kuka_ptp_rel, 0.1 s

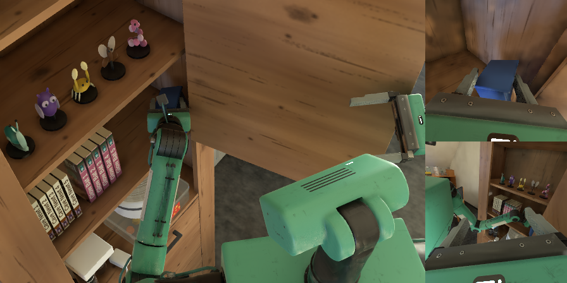R joints 42 57 0 141 -55 53 -27, 334 -147 409, 10 99 -10, 95 -7 31, 110. L joints 27 13 -15 108 0 -61 15, 734 216 117, 95 -3 -31, -5 -100 -7, 68. Torso joints 841. Camera -245 228 1178, 61 -9 -79, -15 -99 -1

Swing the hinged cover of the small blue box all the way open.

L: PTP_REL {A1 -0.11, A2 -0.26, A3 0.40, A4 0.05, A5 0.23, A6 0.13, A7 0.43}
L: GRIP(58.2)
